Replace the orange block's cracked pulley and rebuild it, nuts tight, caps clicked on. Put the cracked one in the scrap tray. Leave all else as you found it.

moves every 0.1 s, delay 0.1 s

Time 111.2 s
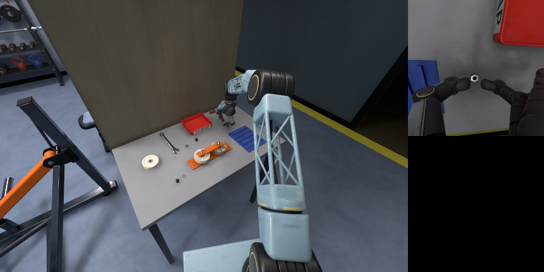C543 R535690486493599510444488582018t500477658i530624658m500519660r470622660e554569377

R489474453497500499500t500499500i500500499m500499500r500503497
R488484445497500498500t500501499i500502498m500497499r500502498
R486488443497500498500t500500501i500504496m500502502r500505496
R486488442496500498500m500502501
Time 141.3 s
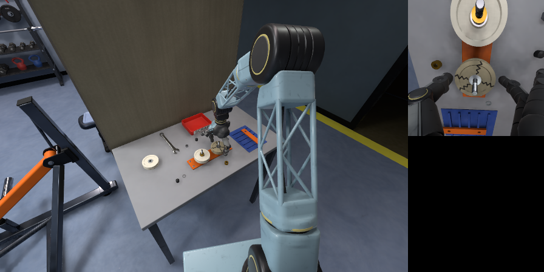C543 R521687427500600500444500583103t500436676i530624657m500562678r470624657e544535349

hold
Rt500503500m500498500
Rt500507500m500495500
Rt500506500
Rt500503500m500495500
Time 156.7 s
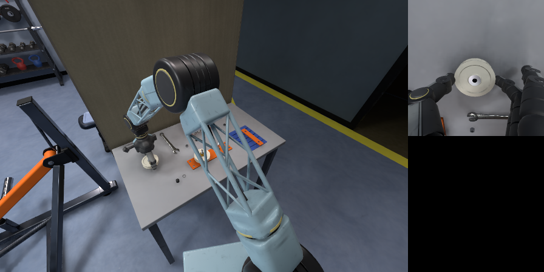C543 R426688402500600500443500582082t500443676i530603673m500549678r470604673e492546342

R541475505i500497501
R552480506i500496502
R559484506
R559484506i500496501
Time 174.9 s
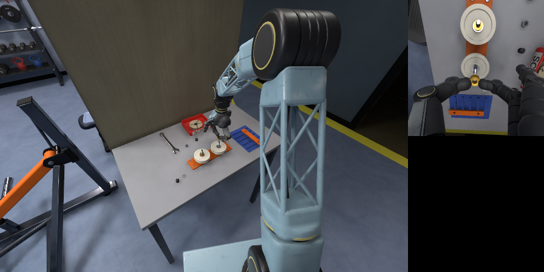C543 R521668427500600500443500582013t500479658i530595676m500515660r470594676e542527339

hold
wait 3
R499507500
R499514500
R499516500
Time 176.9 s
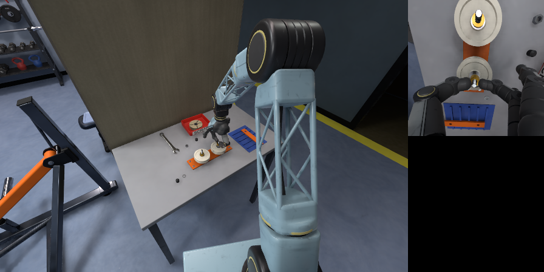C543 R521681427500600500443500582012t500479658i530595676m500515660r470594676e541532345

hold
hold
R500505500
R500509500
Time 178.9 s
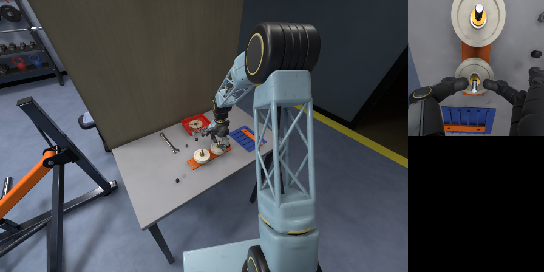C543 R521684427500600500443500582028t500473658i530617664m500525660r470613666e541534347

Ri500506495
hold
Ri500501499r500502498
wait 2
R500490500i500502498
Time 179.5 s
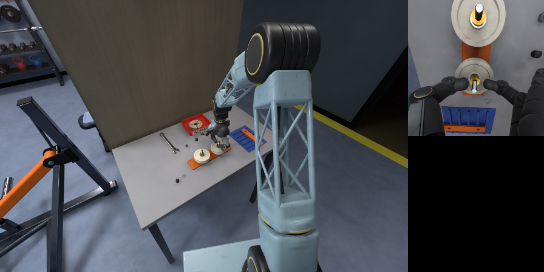C543 R521684427500600500443500582028t500473658i530624658m500525660r470624657e541534347

R500479500t500498500m500501499
R500471500t500495500m500505499
R503473500499502500500t500493500m500507500
R513478507499511500500
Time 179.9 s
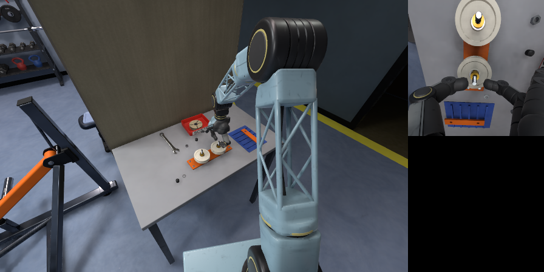C543 R521677427500600501443500582031t500472658i530623659m500526660r470624657e541531343

R526486514500521500500
R540499520500531500500m500501500
R548510524500537500500
R551517526500540500500
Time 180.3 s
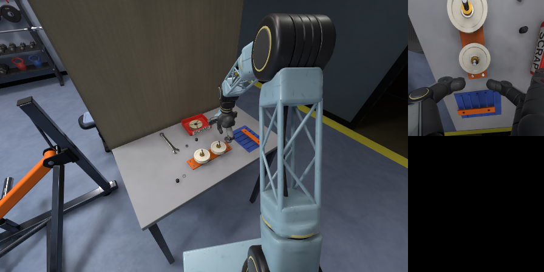C543 R528671430500600500461500592041t500467657i530623659m500531660r470624657e543530342

R552517526500541500500
R552516525500541500500
R552516525501541499500
R552517526501541499500
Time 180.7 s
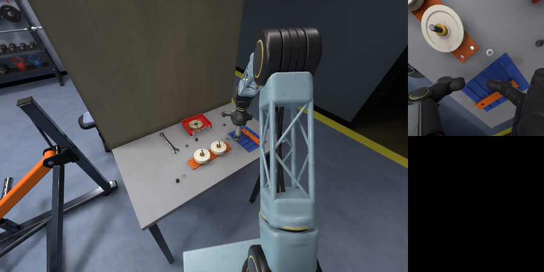C543 R552678442499600499525501597042t500466658i530623659m500531660r470624657e546538352

R550517525501540499500
R545515522501535499500
R536512518501528499500
R520506510501516500500
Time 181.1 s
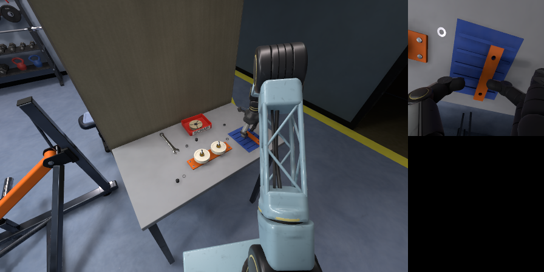C543 R572685452500600499573501569042t500466658i530623659m500531660r470624657e548548362

R507502504
hold
hold
R500500500500500499500
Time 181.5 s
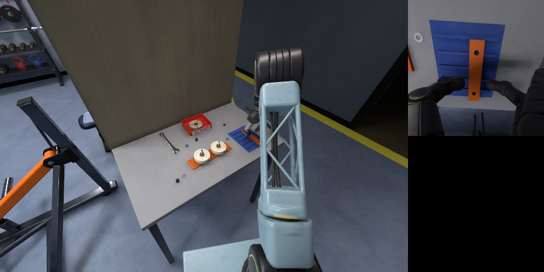C543 R577686456499600500582501558042t500466658i530623659m500531660r470624657e550551365

hold
hold
hold
R500507499
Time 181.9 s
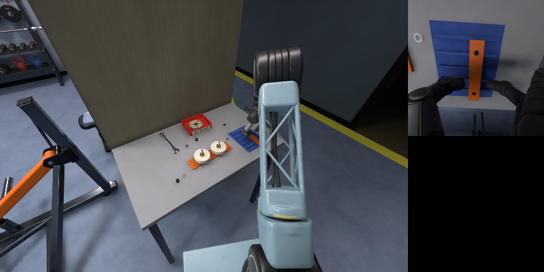C543 R577686455500600500582500557042t500466658i530623659m500531660r470624657e550551365

R500515498
R500521498
R501520498
R501517498
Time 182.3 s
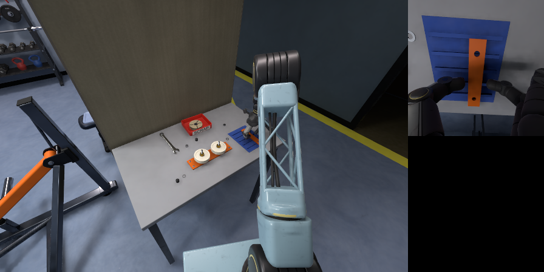C543 R577692455500600500582500558042t500466658i530623659m500531660r470624657e550553366

R500514499
R500508500
R499503500
Rt500505501i500502498m500497501
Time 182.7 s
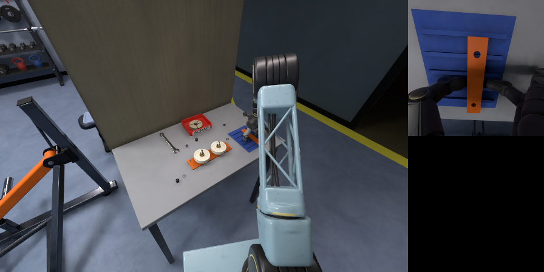C543 R577696455500600500582500557042t500466657i530623659m500531659r470624657e550556368

Rt500506501m500496501
hold
Rm500496500
Rt500504500m500495500
hold
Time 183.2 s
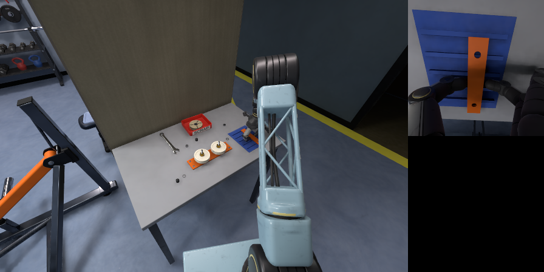C543 R577696455500600500582500558036t500470658i530622659m500529660r470624657e550556368

Rm500496501
Rt500503500m500496501
Rt500503500m500496500
Rt500499500m500499500
Rt500503499i500501499m500494498r500498502
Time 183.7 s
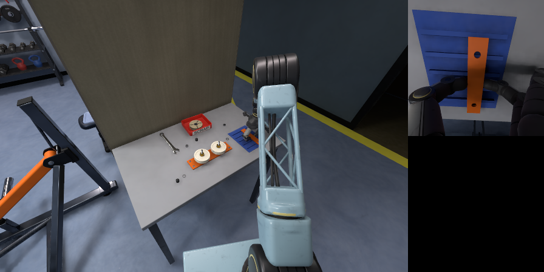C543 R577696455500600500582500558030t500471658i530622659m500524660r470624657e550556368

Rt500508497i500497502m500487494r500494505
Rt500512495i500493505m500482491r500493506
Ri500492506m500484492r500492506
Rt500512496i500493505m500483493r500492506
Rt500512496i500493505r500492506
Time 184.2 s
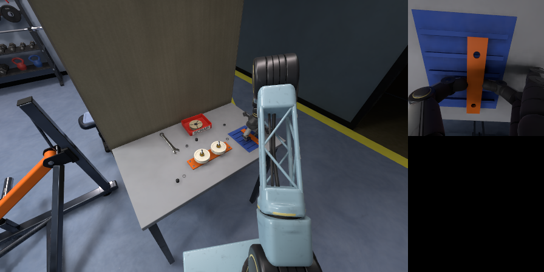C543 R577696455500600500582500557026t500472657i530616664m500522658r470618662e550556368

Ri500493505r500492505
Rm500483491r500492505
Rr500492505
R499499499r500492505
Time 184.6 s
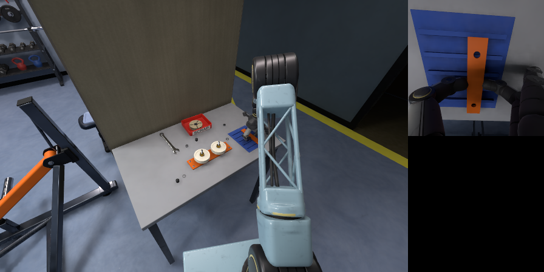C543 R577696455502600501582498557026t500473657i530613667m500522660r470612666e550555368

R499491499
R497478498498499502500i500497502r500492505
R495465497499497502500m500482491r500492505
R487459491499490501500r500492504
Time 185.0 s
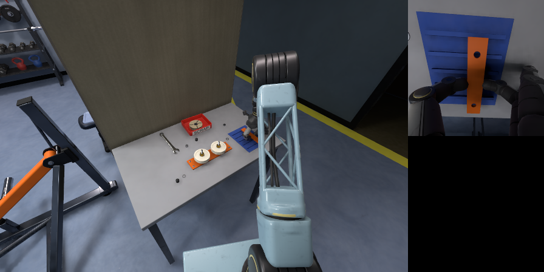C543 R577693454501600501582499558026t500473657i530605672m500522660r470605671e549553366

R473462482499480501500r500492504
R459472473499472500500
R452482469500468500500
R450490467500466500500
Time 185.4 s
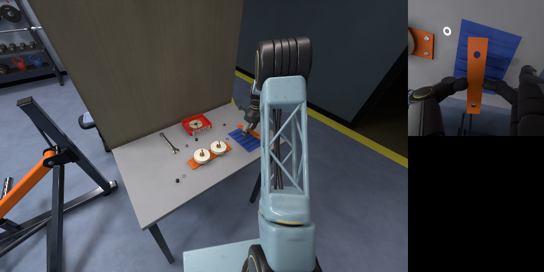C543 R567678448500600500565500576026t500473657i530604673m500522660r470596675e547542356

R451492467499465500500
R451492466499465501500
R450491466499465501500
R451492466499466500500
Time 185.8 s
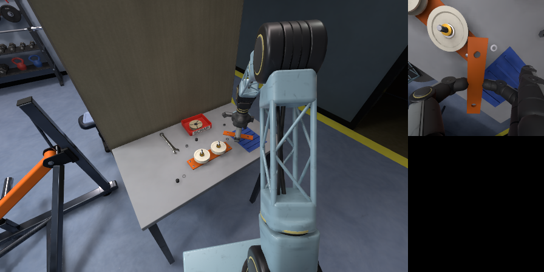C543 R547675434500600501521499598026t500473657i530604673m500522660r470595676e544532345

R450492467499466500500
R451492467499466500500
R452491468499466501500
R461495474499472501500
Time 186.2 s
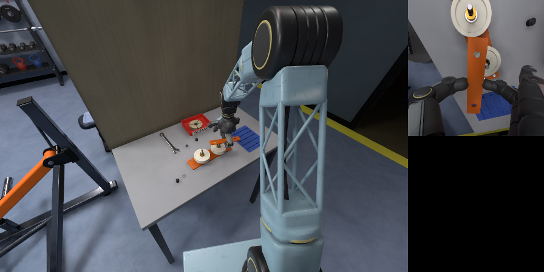C543 R527672420501600501472500596026t500473657i530604673m500522660r470595676e540525335

R474501483499482501500
R487505491499491500500
R494504496500496500500
R497502498500498500500
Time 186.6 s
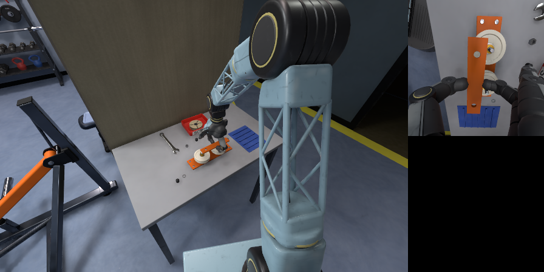C543 R515671412500600500445500583026t500473657i530604673m500522660r470595676e539523331

R499500499
hold
hold
hold
hold
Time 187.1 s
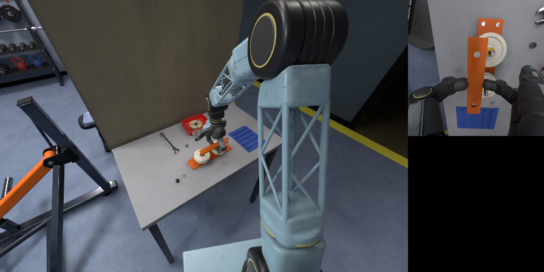C543 R514672411500600500443500582026t500473657i530604673m500522660r470595676e538523331

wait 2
R495502509
R490505517500500501500
R488510519
R492512514
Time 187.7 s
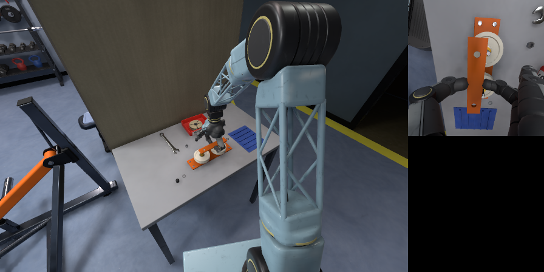C543 R512673415500600500443500582026t500473657i530604673m500522660r470595676e537525334

R496511507
R498510503
R500508500
R500507500
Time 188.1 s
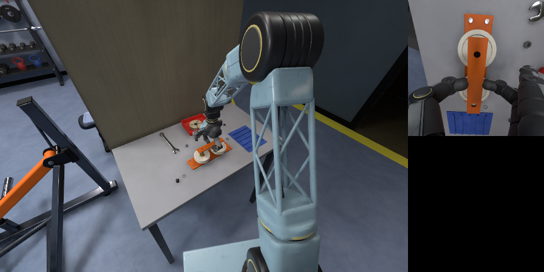C543 R510678418500600500443500582026t500473657i530604673m500522660r470595676e536529340

hold
R500501500
hold
hold
hold
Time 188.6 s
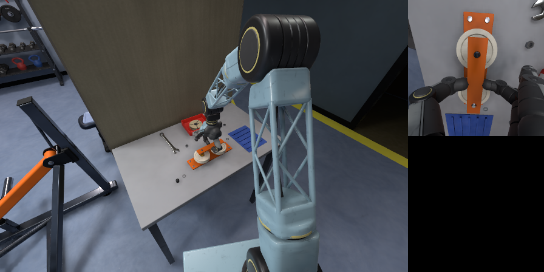C543 R509680418500600500443500582026t500473657i530604673m500522660r470595676e536529341

R500505499
R500510499
R500512500
R500508500
R501504500
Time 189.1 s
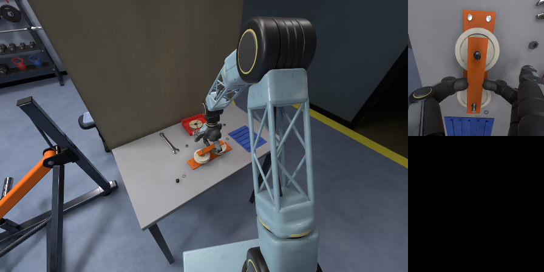C543 R509684418500600500443500582026t500473657i530604673m500522660r470595676e535531343

hold
hold
hold
Rt500509497i500503498m500486493
Rt500503499i500501499m500495498
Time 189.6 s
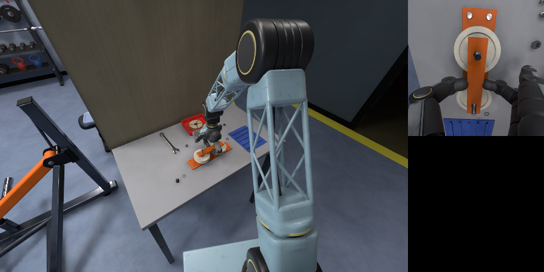C543 R510685418500600500443500582026t500473657i530604673m500522660r470595676e535532344

Rt500499500i500501500m500500501
Rm500501500
R500500499t500499499
Rt500499499i500501499m500500499
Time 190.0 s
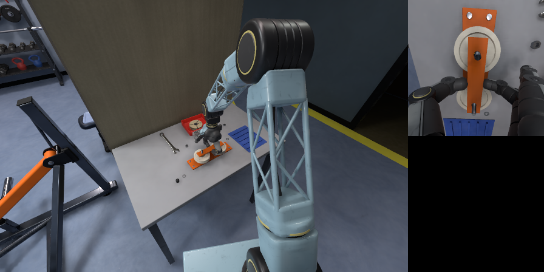C543 R510685418500600500443500582029t500471658i530603673m500524661r470595676e535531343

Rt500497499i500502499m500502499r500502499
R500500500t500494500i500507495m500507499r500511494
Ri500513491m500508499r500517491
Rt500498501i500512491m500505500r500517490
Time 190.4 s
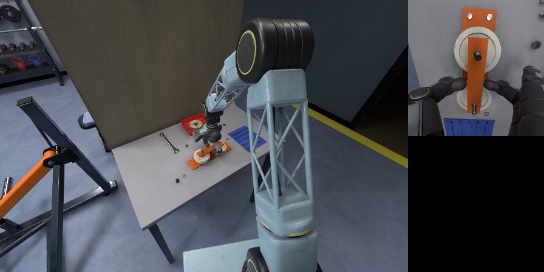C543 R510685418500600500443500582034t500469657i530608671m500526660r470598675e535531343

Ri500510492r500516489
Rr500513490
Rt500501500i500505496r500510492
Ri500506495r500506495
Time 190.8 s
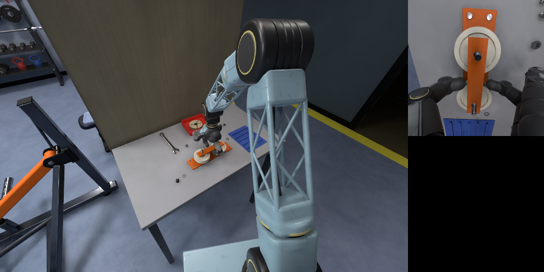C543 R510685418500600500443500582041t500466658i530614666m500531660r470620661e535531344

Ri500507494
Ri500506495
Ri500505495r500501499
hold
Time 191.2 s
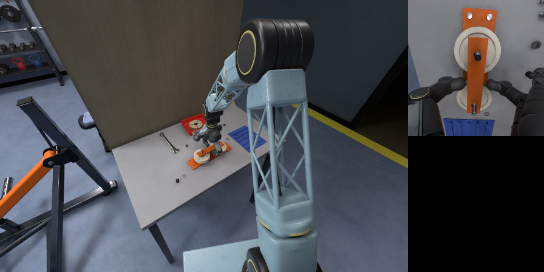C543 R510685418500600500443500582041t500467658i530622659m500531660r470624658e535532344

Ri500502498
R500498500
R500490500
R500481500t500502500m500499500
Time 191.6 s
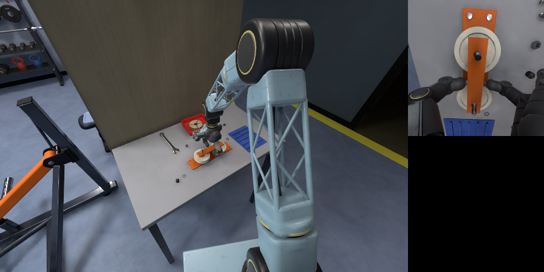C543 R510685418500600500443500582041t500467658i530625656m500531660r470624657e535531343

R500474500t500505500m500495500
R499472499t500505500m500492500
R495466496t500504500m500491500
R489464489t500503500m500496500
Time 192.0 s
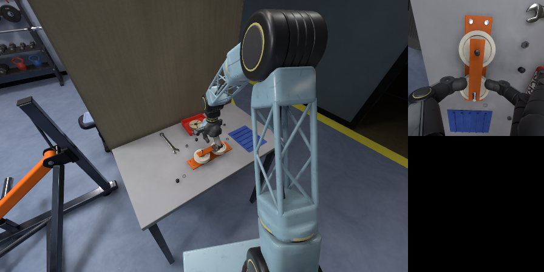C543 R509674418499600500443499582032t500471658i530625656m500526660r470624657e536527338

R477480477t500503500m500496500
R466504466
R460521461t500503500
R461526461t500504500
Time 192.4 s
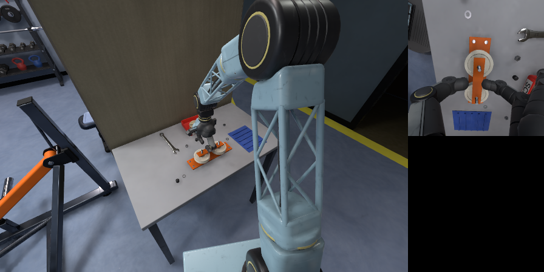C543 R499669407500600500443500582024t500473658i530625656m500521660r470624657e534522329

R462527461t500502499i500498502m500496499r500499501
R462527461t500501500i500500501m500500501r500501500
R462526462t500501500m500499500
R466526464500500500500t500501500m500502501
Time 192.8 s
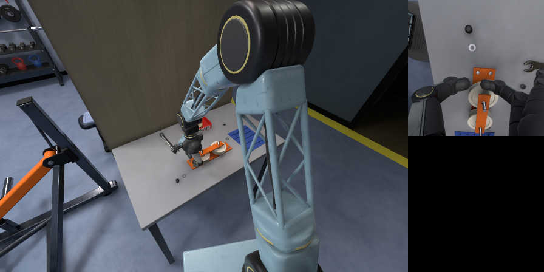C543 R483680391500600500443500582020t500476658i530625657m500519660r470625656e525523328

R475524474
R485519484
R494511494
hold
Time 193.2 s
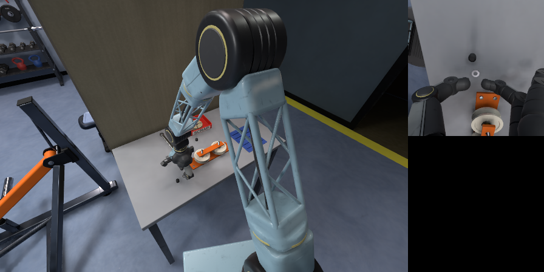C543 R474689382500600500443500582021t500477658i530624658m500521660r470623658e516526329

R500500500
hold
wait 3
R500507500
R500514501
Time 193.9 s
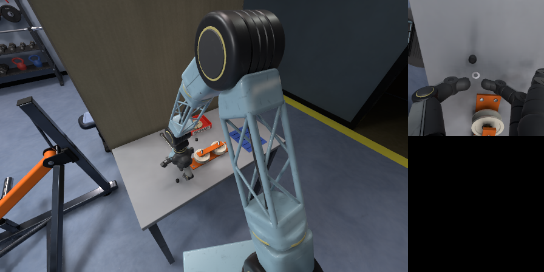C543 R474690382500600500443500582021t500477658i530624658m500521660r470623658e516526329

R500519501
R500517501
R500510500
hold
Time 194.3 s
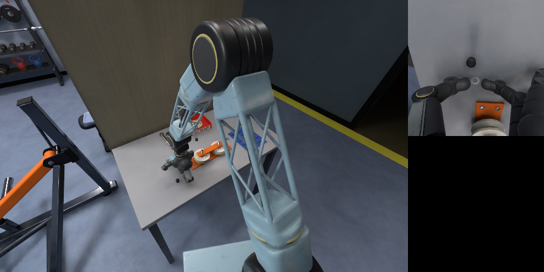C543 R474697382500600500443500582021t500477658i530624658m500521660r470623658e513530334

hold
Rt500502500m500498500
Rt500505500m500495500
hold
Rt500504500m500495500
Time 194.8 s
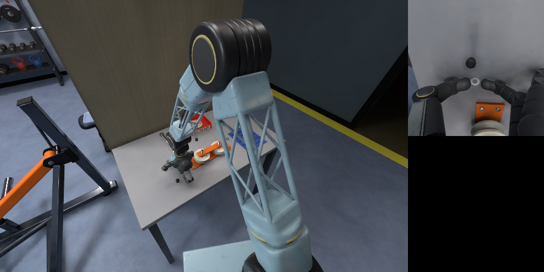C543 R474697382500600500443500582018t500478658i530624658m500519660r470623658e513530334

Rt500504500m500495500
Rt500499499m500498499r500501499
Rt500501498i500498501m500495497r500498501
Ri500494505r500494505
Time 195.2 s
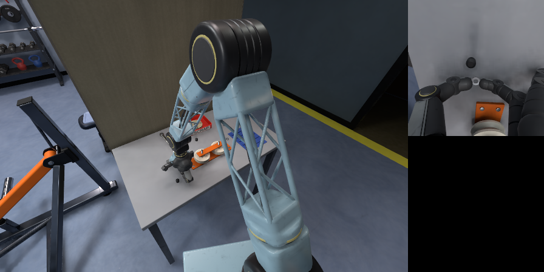C543 R474697382500600500443500582012t500481658i530624658m500516661r470623658e513530334

Rt500503499i500492507m500495498r500493506
Rt500504499i500494505r500494505
R501501499i500494504r500494504
Rr500495504
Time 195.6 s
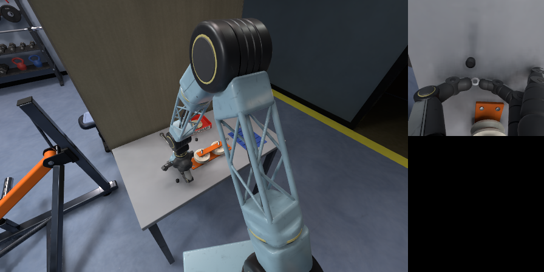C543 R474697382499600501443499582012t500480658i530617664m500515660r470617664e513530334

Ri500495504r500495504
R501501499i500492505r500493505
R501497499r500495504
R501492499i500494504
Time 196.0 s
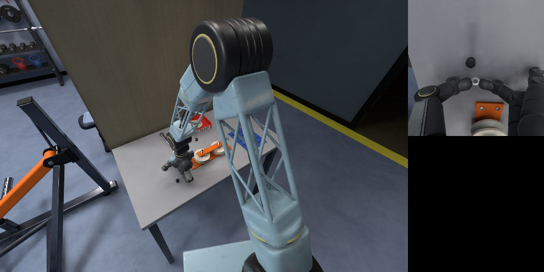C543 R474696382499600501443498582012t500480658i530615665m500516660r470615665e513530333

R501488499i500492505
R501484502i500493504
R507474509
R515466519i500496502
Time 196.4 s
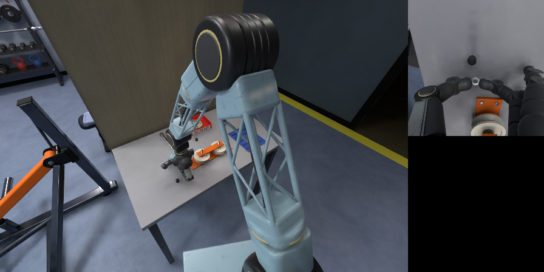C543 R474692382500600501443499582012t500480658i530606671m500516660r470611668e515527331

R526466531i500496502
R534472540
R538475545
R537476544
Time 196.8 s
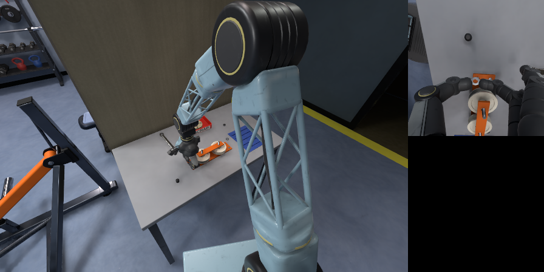C543 R483679393500600500443499582012t500480658i530601673m500516660r470611668e524523328

R530480535
R521487525
R512493514
R506496508
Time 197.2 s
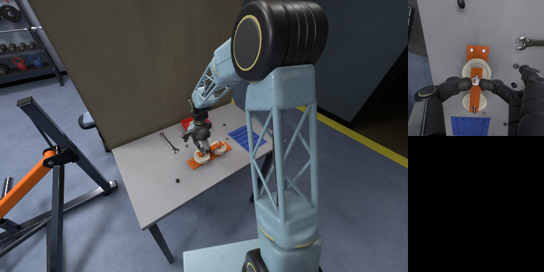C543 R496671408499600500443500582012t500480658i530600674m500516660r470611668e531524331

R502498503
hold
hold
hold
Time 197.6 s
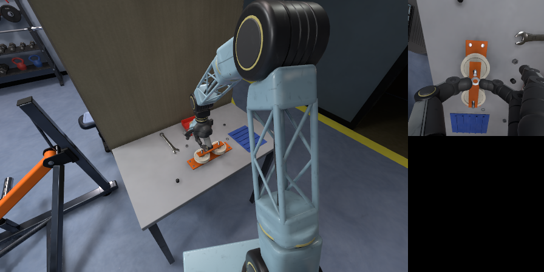C543 R497670410500600500443500582012t500480658i530600674m500516660r470611668e532524331

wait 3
R500507499
R500514499
R500517499
R500513499
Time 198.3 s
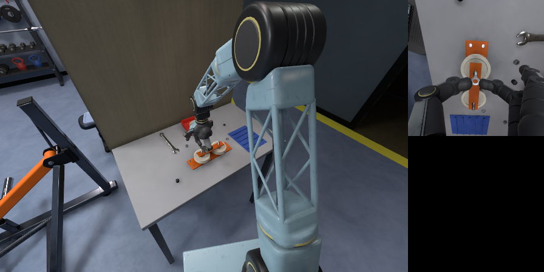C543 R497672410500600500443500582012t500480658i530600674m500516660r470611668e531525333

R501510499
R500507500
R500504500
hold
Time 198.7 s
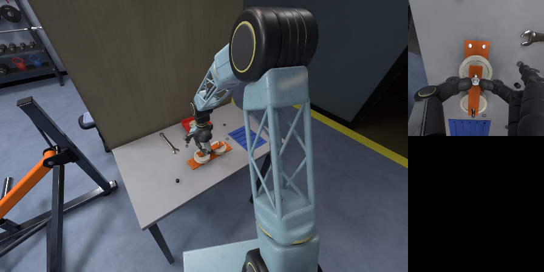C543 R497677410500600500443500582012t500480658i530600674m500516660r470611668e531526335

hold
hold
hold
R500504500
